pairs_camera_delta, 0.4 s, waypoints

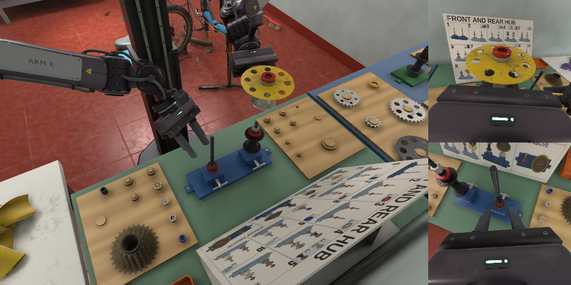R -41 12 662, 53 77 37, -59 64 -49, 41. L 123 -123 612, 24 88 -41, -97 19 -15, 24. Base. Camera 653, 0 -61 -80

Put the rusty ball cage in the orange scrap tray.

R: position x=+35 y=+44 z=+16 rotation rx=-2.3 ry=+5.9 rz=+3.6 | L: position x=-1 y=+0 z=+0 rotation rx=-0.1 ry=+0.0 rz=+0.0 grip=-23 | base forward=+0 left=+0 turn_left=+0.0
